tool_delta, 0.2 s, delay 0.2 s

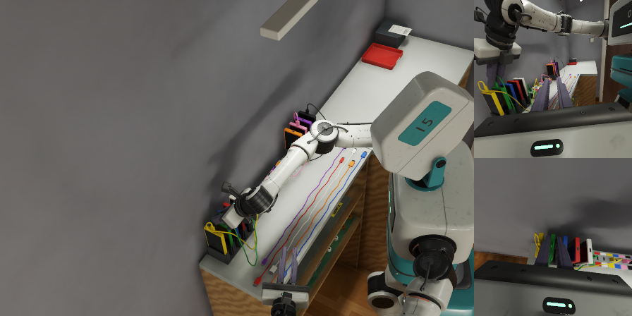R -205 1364 1036, -56 75 36, 56 1 83, 15. L 13 1359 887, 15 0 99, 99 0 -15, 19. Base. Camera 1544, -8 72 69, 99 11 0

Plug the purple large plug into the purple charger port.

R500501473 L500500500500500500500 B500500500
